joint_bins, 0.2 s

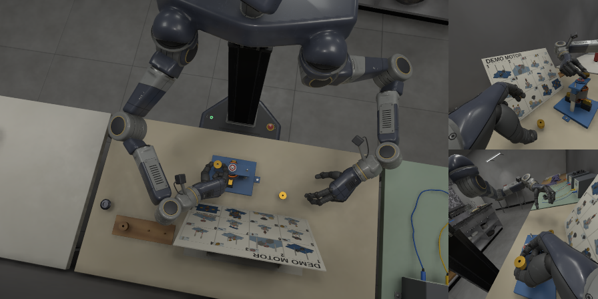R joints 23 68 -74 62 126 -103 -26, 383 -35 1008, -82 -2 -57, -2 100 0, 14, tips 15 25 125, 15 64 126, 6 43 74, -9 40 66, -21 39 59. L joints 105 69 -91 104 125 -58 -31, 397 286 1012, 6 -62 -78, -89 33 -32, 72, tips 15 -3 125, 23 -90 125, 6 -90 126, -10 -41 66, -21 -39 60. Torso joints 590. Base. Camera 603 33 2010, -27 -6 -96, -18 98 -1

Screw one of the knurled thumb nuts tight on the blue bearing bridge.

128 128 128 128 128 128 128 0 130 150 119 132 109 117 128 128 125 128 128 126 128 128 127 128 128 128 128 128 128 128 192 128 128 128 128 128 128 128 128 128 128 128 128 128 128 128 128 128 128 128
